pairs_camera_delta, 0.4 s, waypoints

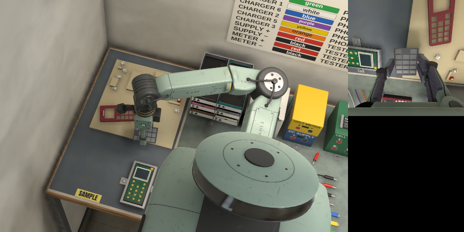R -93 50 1656, -6 50 87, 13 -86 50, 55. Base. Camera 1525, 5 -51 -86

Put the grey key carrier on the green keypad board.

position x=-9 y=+59 z=-36 rotation rx=+1.6 ry=-20.6 rz=-35.6 grip=-5 | base forward=+0 left=+0 turn_left=+0.0
